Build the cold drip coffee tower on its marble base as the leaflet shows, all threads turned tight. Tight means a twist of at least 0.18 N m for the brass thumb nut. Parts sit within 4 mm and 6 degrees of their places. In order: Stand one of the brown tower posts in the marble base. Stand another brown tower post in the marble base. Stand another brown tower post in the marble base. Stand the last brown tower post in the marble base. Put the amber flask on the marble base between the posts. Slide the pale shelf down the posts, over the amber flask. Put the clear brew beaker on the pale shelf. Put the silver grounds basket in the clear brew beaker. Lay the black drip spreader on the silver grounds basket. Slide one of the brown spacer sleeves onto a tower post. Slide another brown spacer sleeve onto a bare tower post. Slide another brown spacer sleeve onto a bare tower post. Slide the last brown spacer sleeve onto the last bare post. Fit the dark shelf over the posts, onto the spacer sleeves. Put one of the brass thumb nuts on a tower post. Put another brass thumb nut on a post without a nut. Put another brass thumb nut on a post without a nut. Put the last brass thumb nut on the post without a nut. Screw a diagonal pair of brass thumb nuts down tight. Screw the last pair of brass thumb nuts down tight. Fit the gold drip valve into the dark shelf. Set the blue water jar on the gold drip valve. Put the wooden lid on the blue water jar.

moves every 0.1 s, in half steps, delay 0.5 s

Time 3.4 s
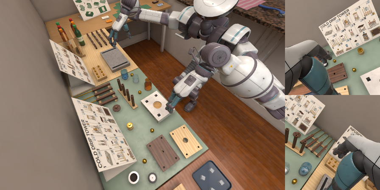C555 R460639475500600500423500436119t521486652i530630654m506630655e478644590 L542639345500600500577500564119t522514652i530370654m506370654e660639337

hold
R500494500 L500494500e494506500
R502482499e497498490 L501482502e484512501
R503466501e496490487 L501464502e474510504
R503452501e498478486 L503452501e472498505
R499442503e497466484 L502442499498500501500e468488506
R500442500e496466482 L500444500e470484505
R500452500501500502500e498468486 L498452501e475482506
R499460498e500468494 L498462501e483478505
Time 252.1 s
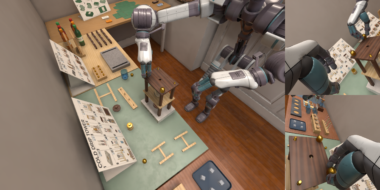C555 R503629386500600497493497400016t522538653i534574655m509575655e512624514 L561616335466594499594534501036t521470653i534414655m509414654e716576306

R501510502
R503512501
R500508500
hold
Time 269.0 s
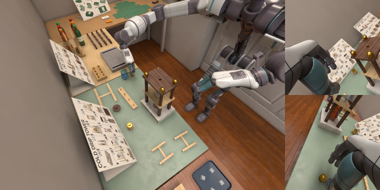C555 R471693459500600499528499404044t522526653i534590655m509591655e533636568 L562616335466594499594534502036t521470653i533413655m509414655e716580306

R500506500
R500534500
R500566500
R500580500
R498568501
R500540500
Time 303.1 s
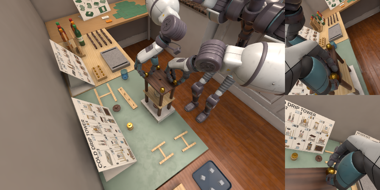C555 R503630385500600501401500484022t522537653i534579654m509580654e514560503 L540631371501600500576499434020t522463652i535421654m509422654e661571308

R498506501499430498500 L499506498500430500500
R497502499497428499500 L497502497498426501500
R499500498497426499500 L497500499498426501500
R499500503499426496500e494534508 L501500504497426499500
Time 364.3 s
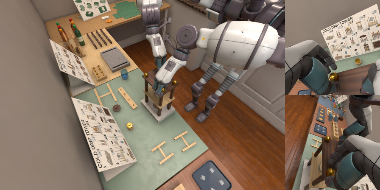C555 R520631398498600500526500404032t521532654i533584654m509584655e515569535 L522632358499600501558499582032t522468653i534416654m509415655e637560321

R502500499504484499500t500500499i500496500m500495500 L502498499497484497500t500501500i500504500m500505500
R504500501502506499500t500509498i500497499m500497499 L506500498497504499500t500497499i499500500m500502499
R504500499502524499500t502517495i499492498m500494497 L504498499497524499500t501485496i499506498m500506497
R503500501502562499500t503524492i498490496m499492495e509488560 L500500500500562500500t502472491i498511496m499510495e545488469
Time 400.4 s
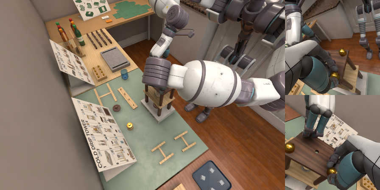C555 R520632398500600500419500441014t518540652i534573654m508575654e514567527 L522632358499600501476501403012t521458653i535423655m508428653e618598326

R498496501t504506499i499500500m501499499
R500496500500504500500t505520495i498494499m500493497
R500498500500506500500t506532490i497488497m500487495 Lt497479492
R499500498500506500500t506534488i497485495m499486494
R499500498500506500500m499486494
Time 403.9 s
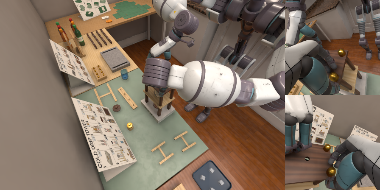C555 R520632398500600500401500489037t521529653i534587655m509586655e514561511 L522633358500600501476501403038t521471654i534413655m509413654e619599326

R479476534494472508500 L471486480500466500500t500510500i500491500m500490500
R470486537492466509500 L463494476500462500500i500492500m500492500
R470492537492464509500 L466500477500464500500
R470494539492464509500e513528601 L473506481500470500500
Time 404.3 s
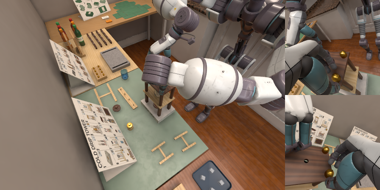C555 R520627398500600500401500488037t521529654i534586655m509586655e514560511 L522628358500600501477501403037t521471654i534413655m509414654e618597326

R473492540492464509500e518528603 L479508486499476503500
R472490538492464509500e521530600 L481506487499478503500
R470492539490464507500 L476512484501474502500
R470494539490464507500 L465524482500468500500
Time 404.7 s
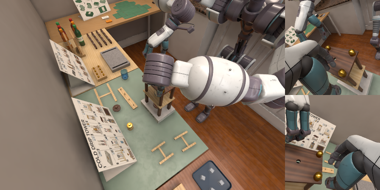C555 R515622404494600496405493469037t521529654i534586655m509586655e515561525 L516624354500600501499501400056t521480654i534404655m509403654e618594326

R468494539492464507500 L456544480500462500500e503512497
R468492537492464509500 L453556483500462500500
R468492539492464509500 L453568483499462503500
R472492538492464509500 L452580488499462503500
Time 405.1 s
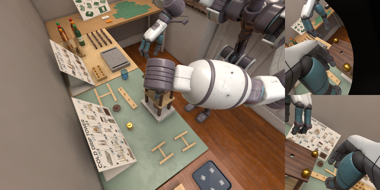C555 R509620411490599489416486447037t521529654i534586655m509586655e518567544 L512625351500600500517500401058t521481654i534403655m509403654e619594325

R470492539492464507500 L448592489499462503500e495538506
R470492539492464507500 L444600490501462502500e493540511
R466494540492464507500 L442604489499460503500e485542513
R468494539492464507500 L442608489499460503500e486546517
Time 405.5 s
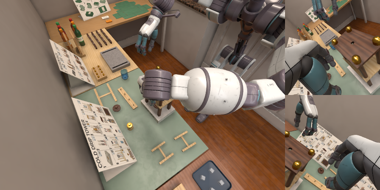C555 R503618418487597482433478429037t521529654i534586655m509586655e523575562 L503634347501600501541500409058t521481654i534403655m509403654e619596325

R474494529492470507500 L442606489499460503500e483544520
R486494515 L443604491499460503500e479542526
L444606490499460503500e474542531
L444604488499460503500e470540537
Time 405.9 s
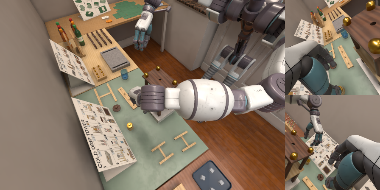C555 R497616426487596474454471416037t521529654i534586655m509586655e530581575 L493652345501600501564500423058t521481654i534403655m509403654e617603327

L455582489499468503500e476532531
L476548497e486520517
L492510501497494503500
hold
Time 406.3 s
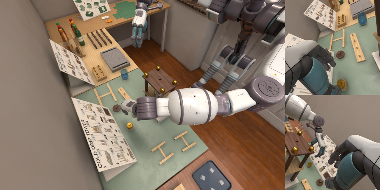C555 R493615430488594468470466411037t521529654i534586655m509586655e534585582 L481673343501600501582499443058t521481654i534403655m509403654e612612332

hold
hold
hold
R497502499 L498504501
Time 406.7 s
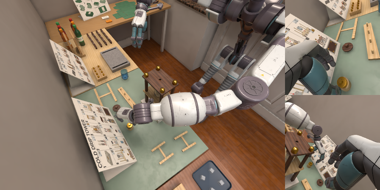C555 R493615430489594468470466411037t521529654i534586655m509586655e534585581 L474687341501600501591499459058t521481654i534403655m509403654e607618339

R497502499 L498502501
hold
R500500500
hold
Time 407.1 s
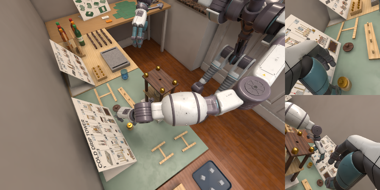C555 R493615430488594468470466411037t521529654i534586655m509586655e534584581 L474687341500600500591500460058t521481654i534403655m509403654e607618338

hold
L500526500
L500548500
L500562500
L497552499
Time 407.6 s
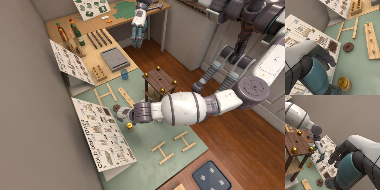C555 R493615430488594468470466411037t521529654i534586655m509586655e534584581 L474687341500600500591500459058t521481654i534403655m509403654e607618338

L500548500
L501542502
L500524500
hold
hold
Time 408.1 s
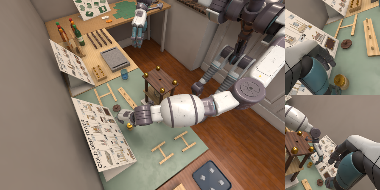C555 R493615430488594468470466411037t521529654i534586655m509586655e534584581 L474694341500600500591500459058t521481654i534403655m509403654e606622340

L500500500t500495500i500502500m500502500
Lt500492500i500505500m500505500
Li500505500
Lt500495500i500505500m500505500
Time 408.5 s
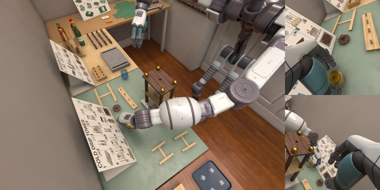C555 R493615430488594468470466411037t521529654i534586655m509586655e534584581 L474703341500600500591500459058t521481654i534403655m509403654e605627343

Lt500495500i500505500m500505500
Li500505500m500505500
Lt500495500i500505500m500505500
Lt500495500i500505500m500505500
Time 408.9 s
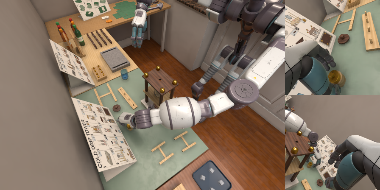C555 R493615430488594468470466411037t521529654i534586655m509586655e534584581 L474703341500600500591500459049t521475654i534406655m509406654e605627343

Lt500495499i500505500m500505500
Lt500495499i500505500m500505500
Lt500500499i500501500m500505500
Lm500505500
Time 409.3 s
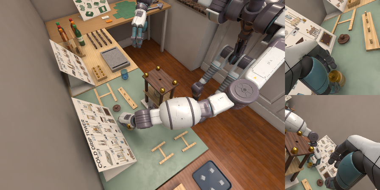C555 R493615430488594468470466411037t521529654i534586655m509586655e534584581 L474703341500600500591500459038t521470654i534412655m509412654e605627343

Lt501493499i499505499m500502499
Lt501484497i499508498m500504498
hold
Lt501485496i499508498m500505498
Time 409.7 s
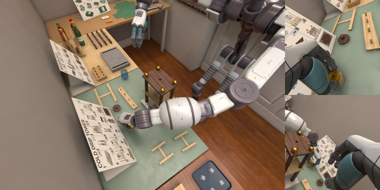C555 R493615430488594468470466411037t521529654i534586655m509586655e534584581 L474703341500600500591500459029t521466653i534416655m509417655e605627343

Lm500506498
hold
Lt502486497
hold
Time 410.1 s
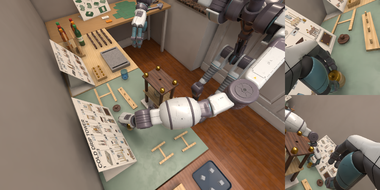C555 R493615430488594468470466411037t521529654i534586655m509586655e534584581 L474703341500600500591500459027t521466653i534417655m509419654e605627343

hold
hold
L502498499
hold
hold
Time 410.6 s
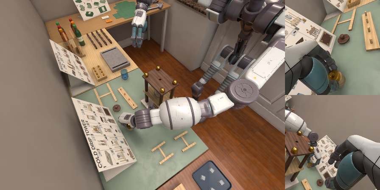C555 R493615430488594468470466411037t521529654i534586655m509586655e534584581 L474703341500600500591500459027t521465653i534417655m509419654e605627343

hold
L501460502e505474484
L503420503500496500500e516452465
L511388507500488500500t503485496i499509498e532432448
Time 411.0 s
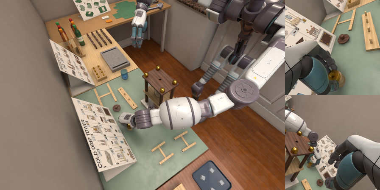C555 R493615430488594468470466411037t521529654i534586655m509586655e534584581 L474703341500600500591500459027t521465653i534418655m509419654e605627343

L524388516502480499500t503483495m499507497e543430442
L528384521502474499500t503481495i499511497m499508497e547422443
L528384521500474500500t503480495i498512497m499509497e546418452
L528388523500474500500e538418461
L530386522502472499500m500508497e538418467
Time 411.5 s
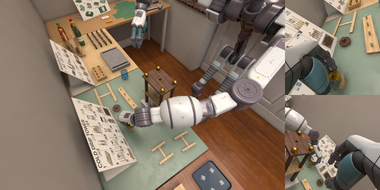C555 R492615430489594468470466411037t521529654i534586655m509586655e534585581 L474695341500600500592500460027t521465653i534418655m509419654e607622339

L533386523502472499500e533420473
L534386523502472499500e533420479
L537390524502472499500e529424485
L538388526501472497500e526426490
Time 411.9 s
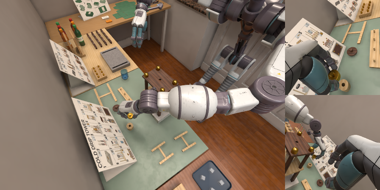C555 R493615430489594468470466411037t521529654i534586655m509586655e534584581 L479673345500600499597500475026t521465653i534417655m508419654e616607329

Re502498499 L541394529499474498500e522426495
L544400532499474498500e524428497
L549410537500476500500
L558436545501478497500
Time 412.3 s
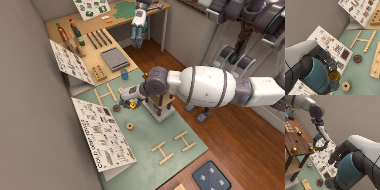C555 R493615430489594468470466411037t521529654i534586655m509586655e534585581 L485651349500600500600500495026t522465653i534417655m508420654e623591323

L564458551499480498500
L571474557499482498500t502481494e529464493
L580498569499486498500e531472490
L584510572501488497500e527480492
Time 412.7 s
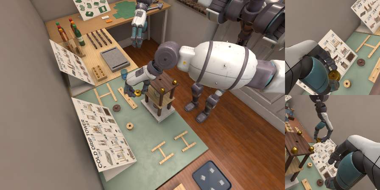C555 R493615430488594467470465411037t521529654i534586655m509586655e534584581 L493629355499600500599501514026t522465653i534417655m508420654e629576321

L574530563501490497500e518494492
L554536546501492497500e510504493
L529528524e503504497
hold
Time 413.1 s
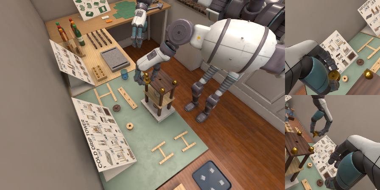C555 R493615430489594468470466411037t521529654i534586655m509586655e534584581 L506619365500600500596501528026t522465653i534417655m508420654e635568319

hold
hold
hold
L502508499
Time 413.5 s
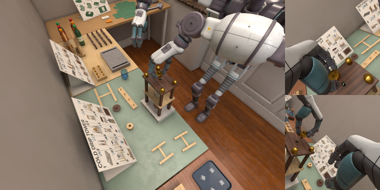C555 R493615430489594468470466411037t521529654i534586655m509586655e534584581 L520623377499600500594501535026t522465653i534417655m508420654e639566318

L502516499497500499500
L502520499
L500514500
hold
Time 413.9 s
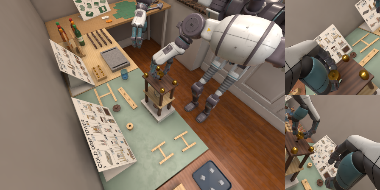C555 R493615430489594468470466411037t521529654i534586655m509586655e534584581 L521625378500600500593500536026t522465653i534417655m508420654e639566318

hold
hold
L500520500t501481495
L500536500
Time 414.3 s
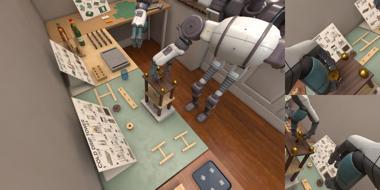C555 R493615430488594468470466411037t521529654i534586655m509586655e534584581 L521627378501600499593499536026t522465653i534417655m508420654e639567318

L500534500
L500512500
hold
hold
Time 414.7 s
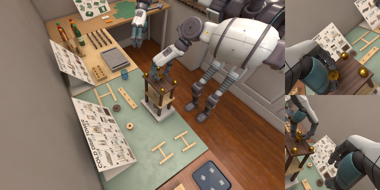C555 R493615430488594468470466411037t521529654i534586655m509586655e534584581 L521628378501600499593500536026t522465653i534417655m508420654e639568317

hold
Lt501490498i499506499m500504499
L500502500500500500500t501500500i500501500m500501500
Lt500501500i500499500m500499500
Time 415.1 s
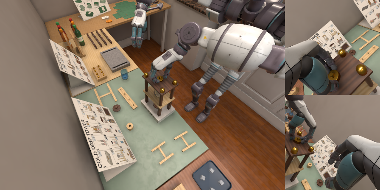C555 R493615430488594468470466411037t521529654i534586655m509586655e534584581 L521633378501600499593500536026t521465653i534418655m508420654e638570317

Li500499500
Lt500500499i500499500m500499500
Lt500501500i500498500m500499500
Lt500505500i500494500m500495500
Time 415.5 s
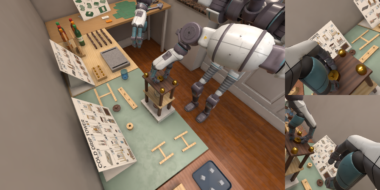C555 R493615430488594468470466411037t521529654i534586655m509586655e534584581 L522633378501600499593500536026t521466653i534418655m508419654e638571317

Lt500509500i499490500m500490500
Lt501511500i499490500
Lt501509500i499492499m501495500
Lt501502500i500495499
Lt500498500
L499490498t500497500i501502500
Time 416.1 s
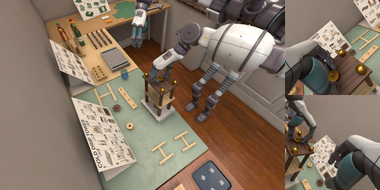C555 R493615430488594468470466411037t521529654i534586655m509586655e534584581 L522633378501600499593500536034t521469653i534414655m508415654e638571317

L499468498i500504501e505478503
L498450501i500504501e506468505
L501442502e506468506
L501456502
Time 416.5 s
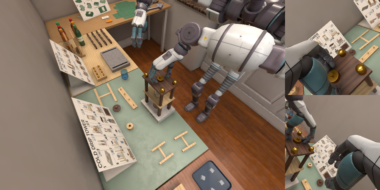C555 R493615430488594468470466411037t521529654i534586655m509586655e534584581 L522633378501600499593500536051t521478653i533404654m509408654e638571317

L500476500
hold
hold
hold
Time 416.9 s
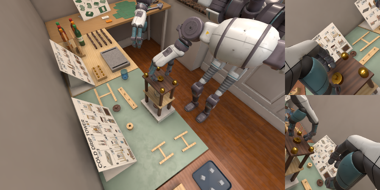C555 R493615430488594468470466411037t521529654i534586655m509586655e534584581 L521627378501600499593500536047t522475653i533408655m509408654e639567317

hold
L500500500
Re498508501
Re496516499
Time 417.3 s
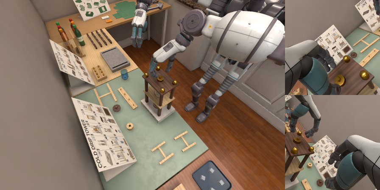C555 R493615430488594468470466411037t521529654i534586655m509586655e534584581 L522622378501600499593500536047t522475653i533408655m509408654e639565318

Re497522499 Le499502498
hold
Re497518499 Le500496500
Re497524497
hold
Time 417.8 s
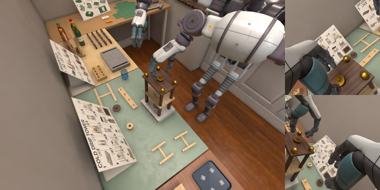C555 R493615430488594468470466411037t521529654i534586655m509586655e534585581 L522622378501600499593500536047t522475653i533408655m509408654e639565318

Re496520495
hold
Re497524497
Re496522495
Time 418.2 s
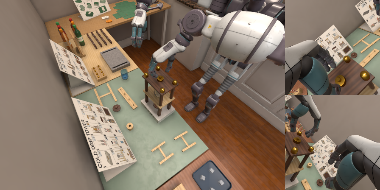C555 R493615430488594468470466411037t521529654i534586655m509586655e534588581 L521622378501600499593500536047t522475653i533408655m509408654e639565318

hold
Re496524495
hold
Re499522496
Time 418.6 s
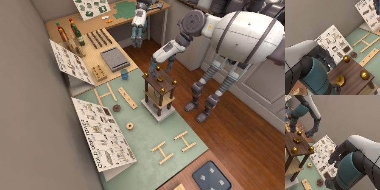C555 R493616430489594468469466411037t521529654i534586655m509586655e533593580 L522623378501600499593499536047t522475653i533408655m509408654e639565318

hold
hold
hold
hold
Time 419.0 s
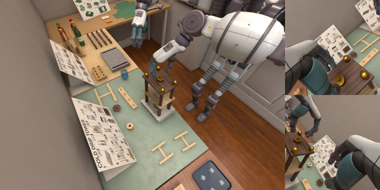C555 R493615430488594468470466411037t521529654i534586655m509586655e532596580 L521622378501600499593500536047t522475653i533408655m509408654e639565318

hold
hold
R481536512506504498500t500499500i500502500m500502500 L532494467499508509500
R461572523511508494500t500495500i500505500m500505500 L565490433497514516500
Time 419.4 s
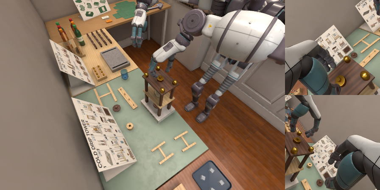C555 R493615430489594468470466411037t521529654i534586655m509586655e532599579 L521622378501600499593500536047t522475653i533408655m509408654e639564318

R450594528513510494500t500492500i500509500m500508500 L588488407498518520500e652536435
R453590523513510494500t501489500i500510500m500510500e500514500 L589486409498520520500e657536446
R450592528513512494500t501489500i500511500m500511500 L585488410498522520500e660540456
R447590531513512494500t500488500i500511500m500511500 L582484415498522520500e660540468
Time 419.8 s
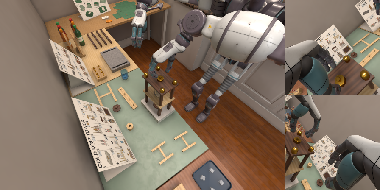C555 R493615430489594468470466411037t521529654i534586655m509586655e532599579 L522622378500600499594500535046t522475653i533408655m509408654e639564318

R448598533515512493500t500488500i500511500m500511500 L582492413498520520500e660542481
R448594529515510493500t500491500i499509500m500509500 L582490413498520520500
R450592526513510494500 L583488411498520520500
R450592526513510496500i500502500 L578490415499518517500
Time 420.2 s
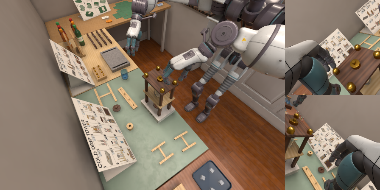C555 R483634435491597477462475411056t521520654i534596655m509596655e533602580 L538620361486599497596514523046t522475653i533408655m509408654e665570308

R448594529513512496500e490514482 L551494444499512511500
R447594531513512494500 L520498477
R444594530513512494500
R449596531513510494500
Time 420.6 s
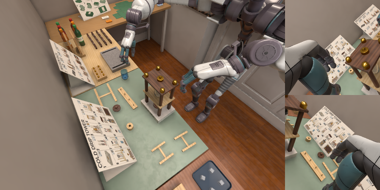C555 R472652442495599486454485412081t521507654i534609655m509609655e532605578 L553617344472596498596528508046t522475653i533408655m509408654e696579303

R467558517508506498500
R490520507504502501500
hold
hold
